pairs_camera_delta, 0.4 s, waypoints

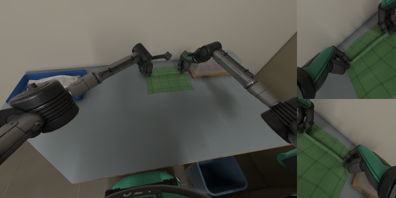R 189 -156 690, -9 62 78, -27 -77 57, 0, tips 17 43 123, 21 56 125, 3 49 126, -13 48 122, -28 50 110. L 5 -137 672, 7 60 80, -1 80 -60, 0, tips 15 -43 122, 22 -56 126, 4 -56 125, -12 -50 122, -28 -52 109. Base. Head -9 46. Camera 471, 2 -60 -80

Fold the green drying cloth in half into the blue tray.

R: position x=-2 y=-8 z=-13 thumb thumb_x=+2 thumb_y=+19 thumb_z=-9 index index_x=-1 index_y=-11 index_z=-4 middle middle_x=+1 middle_y=-8 middle_z=-4 ring ring_x=+0 ring_y=-1 ring_z=+0 little little_x=+0 little_y=+0 little_z=+0 | L: position x=-1 y=-8 z=-13 thumb thumb_x=+2 thumb_y=-20 thumb_z=-9 index index_x=-2 index_y=+15 index_z=-6 middle middle_x=+0 middle_y=+6 middle_z=-3 ring ring_x=+0 ring_y=+1 ring_z=+0 little little_x=+0 little_y=+0 little_z=+0 | base forward=+0 left=+0 turn_left=+0.0 | head pan=-0.2 tilt=+0.0
